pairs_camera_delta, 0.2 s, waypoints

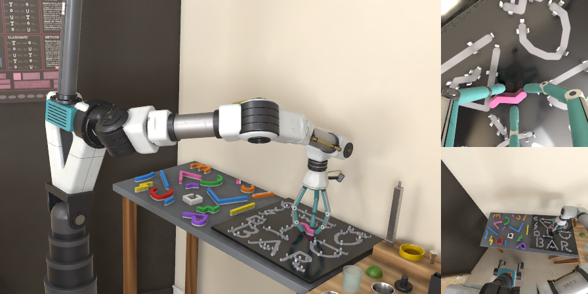R 288 257 1762, -4 94 33, -33 30 -90, 38, tips 0 -25 200, 21 13 199, -23 13 200. Base. Camera 833, 5 -94 -32

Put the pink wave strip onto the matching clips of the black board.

position x=-1 y=-16 z=-6 grip=-1 thumb thumb_x=+0 thumb_y=-1 thumb_z=+0 index index_x=+0 index_y=+0 index_z=+0 middle middle_x=+2 middle_y=+0 middle_z=-1 | base forward=+0 left=+0 turn_left=+0.0
